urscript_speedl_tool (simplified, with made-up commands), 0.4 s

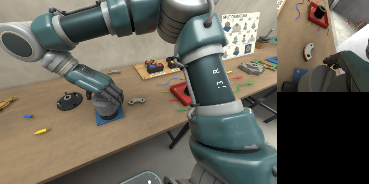R -122 263 232, 1 100 -1, 100 -1 -3, 96, tips 15 -13 123, 21 104 125, 4 106 126, -13 106 121, -28 105 102. Base. Head -20 45. Camera 352, 0 71 71, 100 0 0

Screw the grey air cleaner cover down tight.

speedl(in_tool([0.000, 0.000, 0.000, 0.00, 0.00, 0.00]), a=5)
rq_move(28)
set_thumb([0.000, 0.025, 0.005])
set_index([0.000, -0.024, 0.003])
set_middle([0.000, -0.016, 0.000])
set_ring([0.000, -0.024, 0.000])
set_little([0.000, -0.010, 0.005])
set_base([0.000, 0.000, 0.000])
set_head([0.00, 0.00])
